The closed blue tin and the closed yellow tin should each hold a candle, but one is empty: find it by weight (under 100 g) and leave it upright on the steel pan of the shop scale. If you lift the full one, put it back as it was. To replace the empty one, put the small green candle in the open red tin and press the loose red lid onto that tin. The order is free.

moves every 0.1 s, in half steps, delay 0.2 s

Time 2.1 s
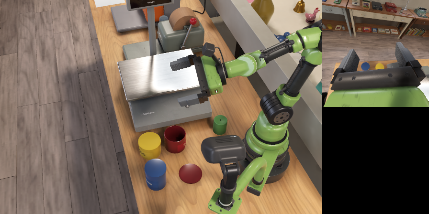C547 R506667424404525492483465592094

hold
R500508498498500496500
R498522498497498488500
R496542496495496475500
R495560493494494467500
R495566493492494465500
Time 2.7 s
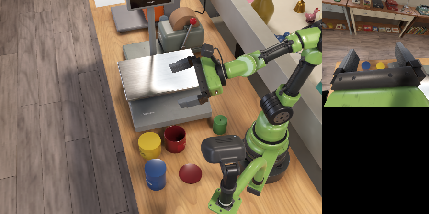C547 R506668424404528492482467593094

R495560493491494471500
R494550495493494477500
R494544495492494481500
R494554495490492481500
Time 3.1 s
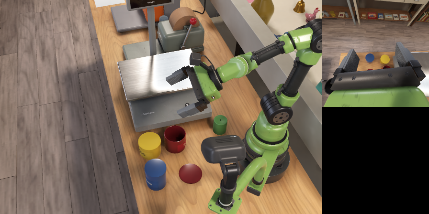C547 R505679423412546487473475593094

R491572495486490478500
R489590493484488478500
R485602492482490480500
R483610494484494482500
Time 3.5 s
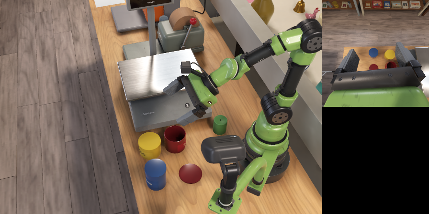C547 R504687422418555482468483593094

R485616494488496484500
R485622494490500485500
R485624494493502489500
R487622494497506492500
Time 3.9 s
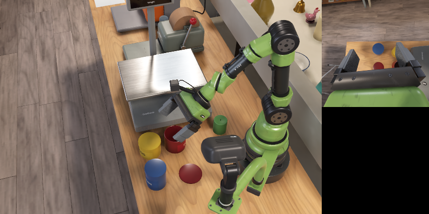C547 R502707420427562471462498592094

R489618493500508496500
R489610493502510498500
R489600493504512500500
R489584495504510502500
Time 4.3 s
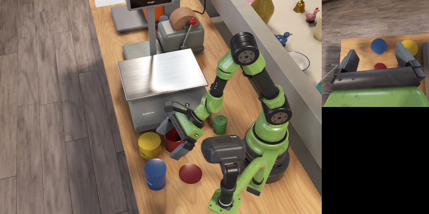C547 R499725419429564471464502593094

R489564495504508502500
R492540497
R494520497
hold
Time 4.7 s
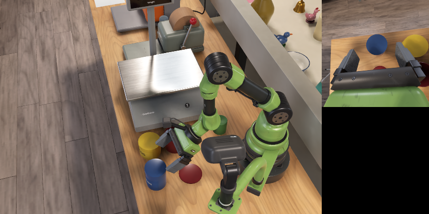C547 R497740418427564477470500595094

hold
hold
R490516497
R478534495
R465552492
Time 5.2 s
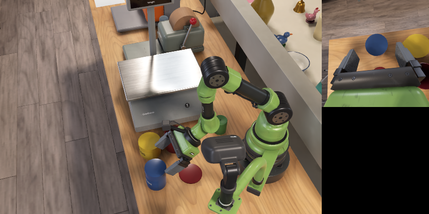C547 R496743418427564478471500596094

R459562489
R463558490
R471548491
R479536493
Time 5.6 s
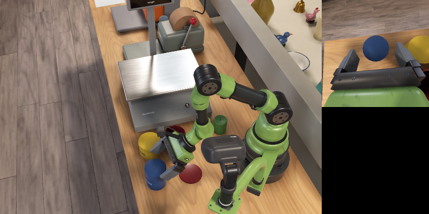C547 R493749417427564478470500596094

R483528494
hold
R494508497
hold
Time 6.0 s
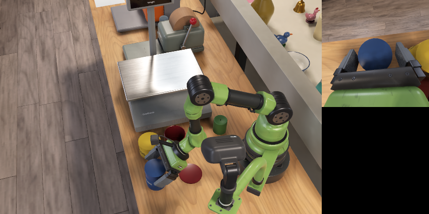C547 R487757415427564478470500596094

hold
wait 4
R500500500500500500460
R500500500500500500460
R500500500500500500460
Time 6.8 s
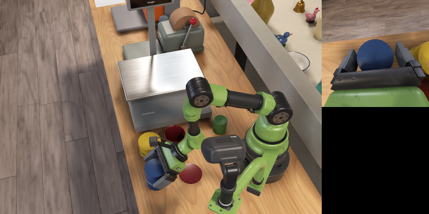C547 R487758415427564478470500596094

R500500500500500500460
R500500500500500500490
R500500500500500500490
R500500500500500500490
R500498500
R500496500
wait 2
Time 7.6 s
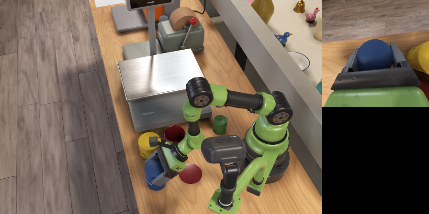C547 R487758415427564477470500596070

hold
R500486500
R500476500
R500476500
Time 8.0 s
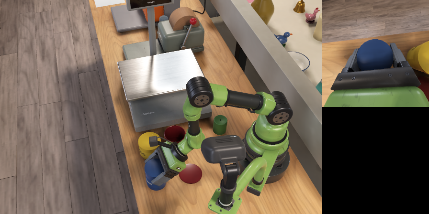C547 R487758415427564478470500596070

hold
hold
hold
hold
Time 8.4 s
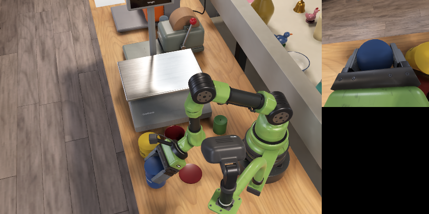C547 R487754415427564478470500596070

R500506502
R500516502
R500520500
R500518500
R502512500
hold
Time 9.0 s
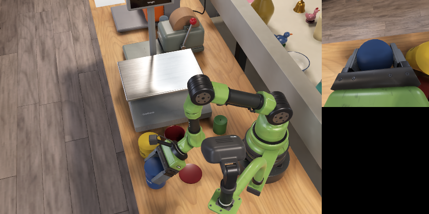C547 R486756415427564478470500596070

R500502500
hold
hold
hold
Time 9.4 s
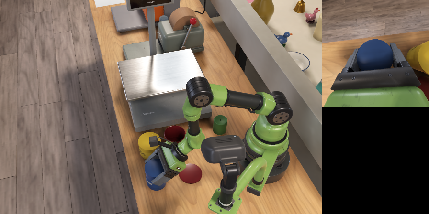C547 R487758415427564478470500596070

R500500500500500500525
hold
hold
hold
R508490503
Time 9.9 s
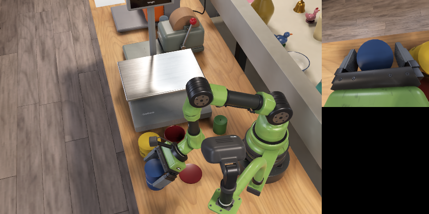C547 R486758415427564478470500596094

R523472507
R538450519498496496500
R548434534497490488500
R545436547497484477500
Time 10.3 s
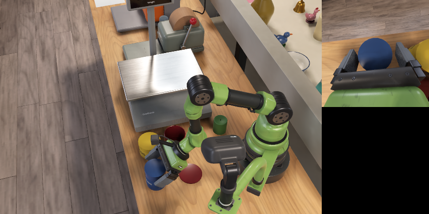C547 R489755416427564477470500596094

R529450560497480471500
R512468568501480470500
R498480572505484470500
R490490571509488473500
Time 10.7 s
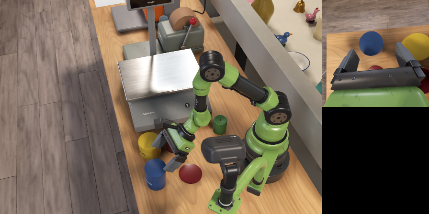C547 R495746423438572469462506592094

R486494567513492477500
R485500563514494480500
R485502557516496484500
R484506554516496484500
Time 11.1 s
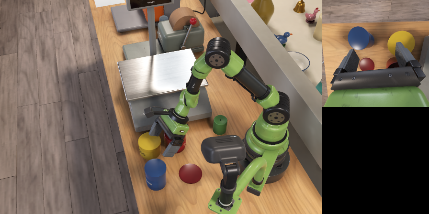C547 R494744434452582469456508590094

R484508551516496486500
R482516550516498486500
R480524548518498486500
R479534540516498488500
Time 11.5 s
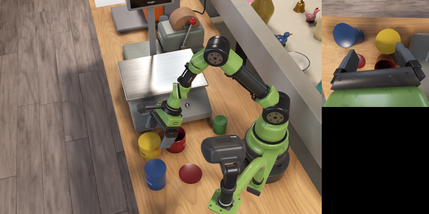C547 R491745443460588475454505589094

R481538526511498491500
R484532512507500495500
R491520505
hold
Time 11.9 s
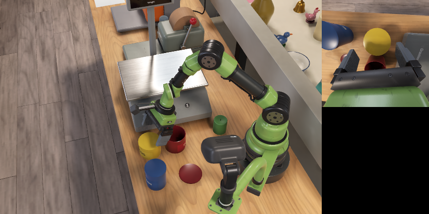C547 R488750449466592481454501589094

hold
hold
R493526495
R485552492
R481572490
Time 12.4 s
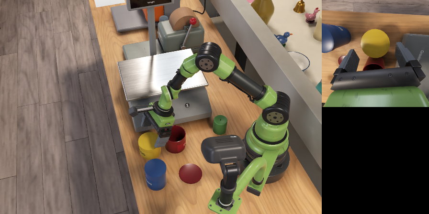C547 R487752450467593482454500589094

R481572490
R485560492
R489546495
R492526497
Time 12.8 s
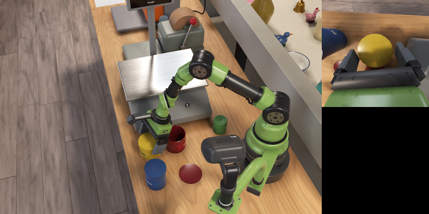C547 R484762448467593482454500589094

R496512498
hold
hold
hold
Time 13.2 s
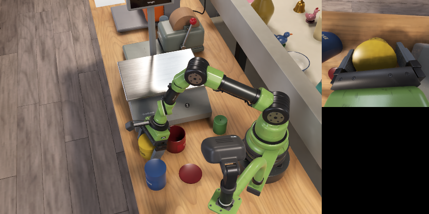C547 R483767448467593483454500589094

R498502500500500502460
R498502500500500502460
R498502500500500502460
R498502500498500500490
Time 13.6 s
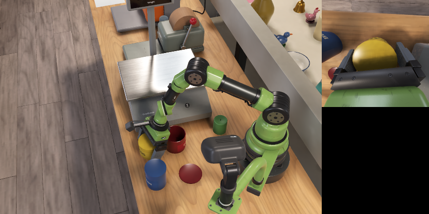C547 R483768448467593483454500589086

R498494500498500500490
R496480500498500502490
R496474500
hold
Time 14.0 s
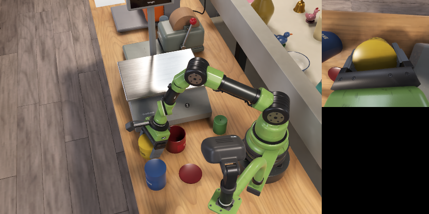C547 R483768447468593483453500588076

R500488500
hold
hold
hold
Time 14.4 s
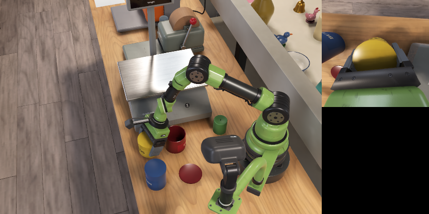C547 R483764447467593482453500588076

hold
hold
R500514500
R500524500
R500524500
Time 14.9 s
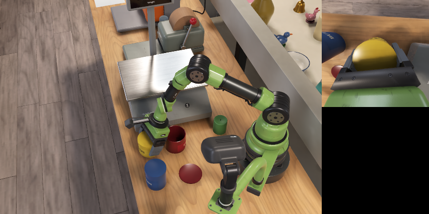C547 R483764447467593482453500588076

hold
hold
hold
R500500500
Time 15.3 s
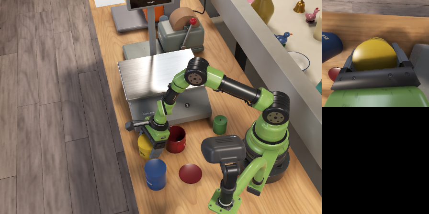C547 R483767447467593482453500588076

hold
hold
hold
hold
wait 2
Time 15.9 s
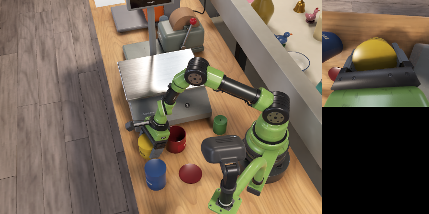C547 R483767447467593482453500588076

hold
R498500500500500500518
hold
hold
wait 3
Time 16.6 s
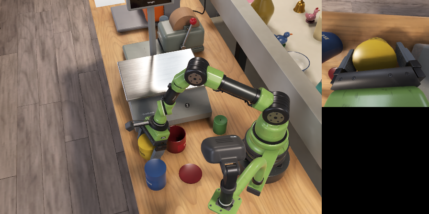C547 R483767447467593482453500588094

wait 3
R500500500500500500460
R500500500500500500460
R500500500500500500460
R500500500500500500490
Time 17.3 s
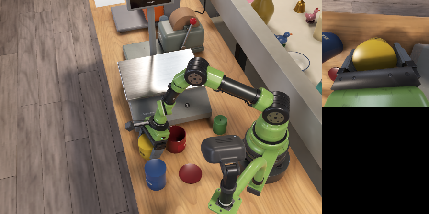C547 R483767447467593482453500588077

R500494500500500500490
R500480500500500500490
R500474500
R500478500
hold
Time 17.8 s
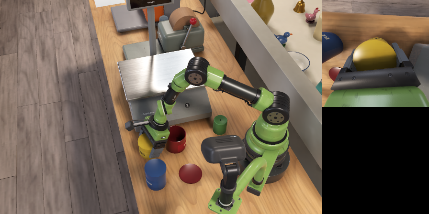C547 R483766447467593482453500588076

hold
hold
hold
hold
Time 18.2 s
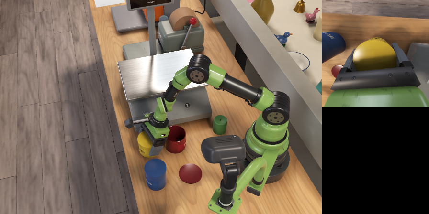C547 R483764447467593482453500588076

hold
R498474502500502500500
R495446507
R497414524500506502500
R501398542500510500500
R508398569500514500500
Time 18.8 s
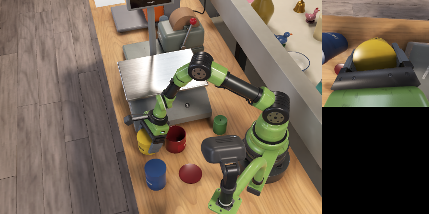C547 R482758448467593483454500589076

R515410592500516498500
R521430613500518498500
R524448624500520498500
R525462632502520500500
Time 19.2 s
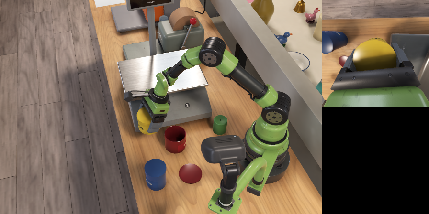C547 R484742460465593485461501592076

R525470634502520500500
R527476636502520500500
R527480636500520500500
R529486636500522500500
